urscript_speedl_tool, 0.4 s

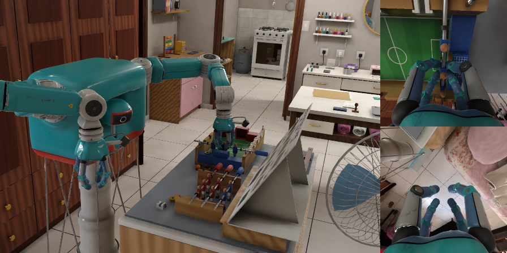R -237 494 931, 0 100 -1, -38 -1 -92, 27, tips 0 -20 123, 21 0 123, 0 20 123, -21 0 123. L 159 589 1446, 6 100 -2, 41 -4 -91, 15, tips 0 13 123, 16 0 123, 0 -15 123, -13 0 123. Base. Camera 675, 1 33 94, 100 -4 0

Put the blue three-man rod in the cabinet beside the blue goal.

speedl(in_tool([0.000, 0.000, 0.000, 0.00, 0.00, 0.00]), a=5) # right
rq_move(200) # right
set_thumb([0.000, 0.000, 0.000]) # right
set_index([0.000, 0.000, 0.000]) # right
set_middle([0.000, 0.000, 0.000]) # right
set_ring([0.000, 0.000, 0.000]) # right
speedl(in_tool([0.000, 0.000, 0.000, 0.00, 0.00, 0.00]), a=5) # left
rq_move(215) # left
set_thumb([-0.001, 0.014, 0.004]) # left
set_index([0.016, 0.000, 0.005]) # left
set_middle([-0.003, -0.013, 0.004]) # left
set_ring([-0.013, 0.000, 0.003]) # left
set_base([0.000, 0.000, 0.000])
